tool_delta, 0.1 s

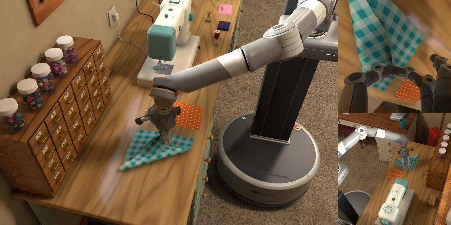R -41 972 844, -6 98 18, -31 -19 93, 0, tips 0 -12 158, 30 95 176, 0 6 160, -30 95 176. Camera 1022, -1 71 70, 100 1 0

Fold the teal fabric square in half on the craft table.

R500500500500500500500t500511493i500500500m500480487r500501500
